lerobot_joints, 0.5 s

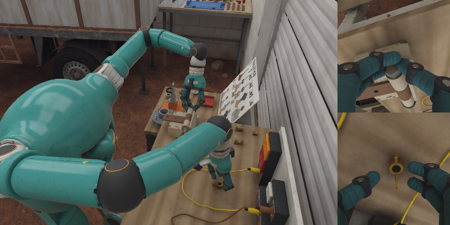R joints 125 31 -91 78 104 -71 -60, 539 72 37, 14 12 -98, -66 75 0, 35, tips 0 -26 145, 12 26 146, -12 25 146. L joints -36 98 62 116 -60 80 12, 346 377 64, 5 -34 -94, 97 -19 12, 3, tips 0 12 145, 12 0 142, -12 -16 147. Torso joints 428. Base. Camera 562 -453 692, -29 74 -61, 93 37 0
{"right_j1.pos": 125.0, "right_j2.pos": 30.8, "right_j3.pos": -91.3, "right_j4.pos": 77.8, "right_j5.pos": 104.1, "right_j6.pos": -71.1, "right_j7.pos": -59.8, "right_grip.pos": 28, "right_thumb_x.pos": 0.0, "right_thumb_y.pos": -26.4, "right_thumb_z.pos": 145.3, "right_index_x.pos": 11.5, "right_index_y.pos": 25.5, "right_index_z.pos": 146.4, "right_middle_x.pos": -11.5, "right_middle_y.pos": 25.4, "right_middle_z.pos": 146.5, "left_j1.pos": -35.9, "left_j2.pos": 98.2, "left_j3.pos": 61.9, "left_j4.pos": 116.1, "left_j5.pos": -60.0, "left_j6.pos": 80.1, "left_j7.pos": 11.7, "left_grip.pos": 2, "left_thumb_x.pos": 0.0, "left_thumb_y.pos": 12.3, "left_thumb_z.pos": 144.9, "left_index_x.pos": 11.5, "left_index_y.pos": 0.1, "left_index_z.pos": 141.7, "left_middle_x.pos": -11.5, "left_middle_y.pos": -15.7, "left_middle_z.pos": 147.0, "t1.pos": 428.2, "forward.pos": 0.0, "left.pos": 0.0, "turn_left.pos": 0.0}

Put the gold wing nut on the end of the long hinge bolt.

{"right_j1.pos": 124.1, "right_j2.pos": 30.4, "right_j3.pos": -93.1, "right_j4.pos": 78.7, "right_j5.pos": 103.5, "right_j6.pos": -68.7, "right_j7.pos": -59.1, "right_grip.pos": 26, "right_thumb_x.pos": 0.0, "right_thumb_y.pos": -24.4, "right_thumb_z.pos": 145.3, "right_index_x.pos": 11.5, "right_index_y.pos": 23.3, "right_index_z.pos": 146.3, "right_middle_x.pos": -11.5, "right_middle_y.pos": 23.5, "right_middle_z.pos": 146.5, "left_j1.pos": -36.0, "left_j2.pos": 98.4, "left_j3.pos": 61.7, "left_j4.pos": 116.3, "left_j5.pos": -59.9, "left_j6.pos": 79.7, "left_j7.pos": 11.6, "left_grip.pos": 0, "left_thumb_x.pos": 0.0, "left_thumb_y.pos": 0.3, "left_thumb_z.pos": 139.9, "left_index_x.pos": 11.5, "left_index_y.pos": -0.6, "left_index_z.pos": 141.6, "left_middle_x.pos": -11.5, "left_middle_y.pos": 5.2, "left_middle_z.pos": 138.0, "t1.pos": 428.9, "forward.pos": 0.0, "left.pos": 0.0, "turn_left.pos": 0.0}
